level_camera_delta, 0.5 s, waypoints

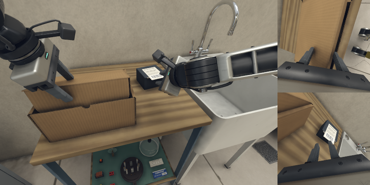R 85 245 407, -24 55 80, 38 -70 60, 30. L -197 195 280, 12 92 38, 23 35 -91, 64. Base. Camera 375, 0 61 79, 100 0 0

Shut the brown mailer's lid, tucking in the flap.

R520536556520457453500 L498506500499498500498 B500500501
